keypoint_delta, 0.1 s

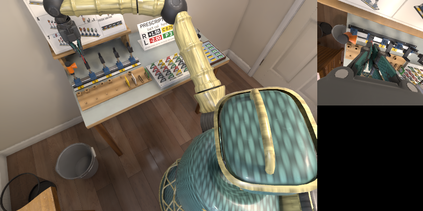R -419 608 696, 1 100 -1, 87 0 49, 3. Base. Camera 817, -1 86 51, 100 1 0

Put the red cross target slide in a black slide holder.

R498500503503499503495499499 B500500500
